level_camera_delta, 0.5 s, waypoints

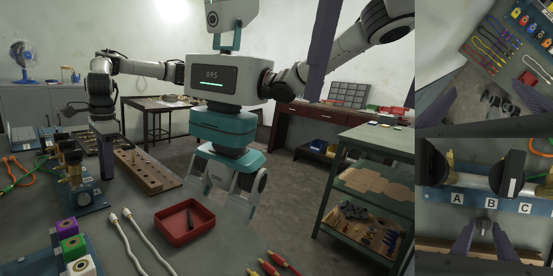R -286 328 591, 0 100 0, -66 0 75, 40. L 207 20 278, 0 100 0, -100 0 0, 128. Base. Camera 1195, 2 32 95, 100 -8 0

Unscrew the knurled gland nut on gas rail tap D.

R483435513500551500500 L500500500
